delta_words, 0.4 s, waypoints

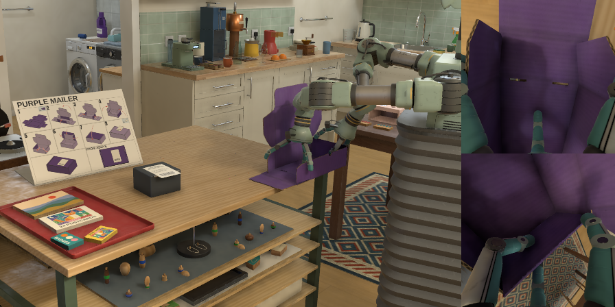R 415 648 2135, -37 86 34, 25 -26 93, 60, tips 0 -15 142, 72 40 146, -15 8 147. L 254 664 1977, -13 98 -16, -98 -11 14, 142, tips 0 107 128, 92 -54 131, -57 -33 148. Base. Camera 1587, 1 30 95, 100 -3 0

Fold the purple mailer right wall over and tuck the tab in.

R left 1 up 13 away 1 tipnear 1 cw 3 tipleft 1 close 1t500503499i500503500m500500500 L left 1 down 17 near 6 tipnear 3 tipleft 2t500500501i507496493m505504502 B500500500
